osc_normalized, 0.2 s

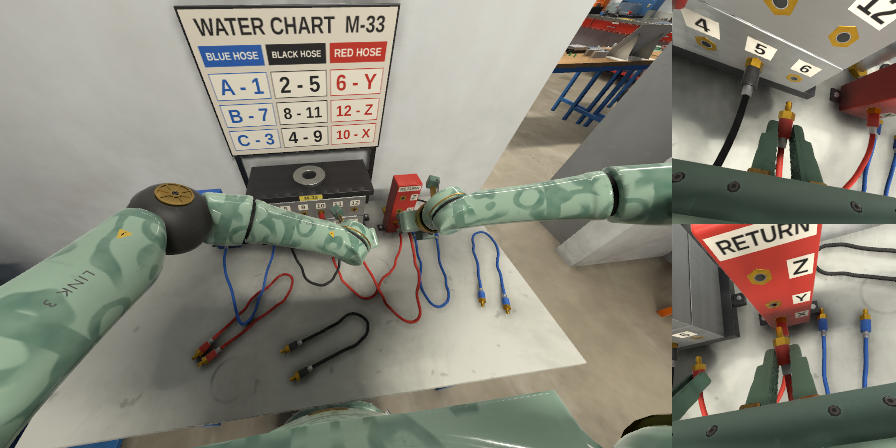R 522 -256 109, 56 1 -83, 1 -100 -1, 14. L 517 -115 59, 57 -21 -79, 1 -96 26, 14. Base. Camera 135 -9 579, 66 -8 -75, -12 -99 0

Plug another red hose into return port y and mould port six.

[0.073, 0.005, 0.001, 0.000, 0.000, 0.000, 1.00, 0.080, 0.001, 0.004, 0.000, -0.020, 0.000, 1.00, 0.000, 0.000, 0.000]
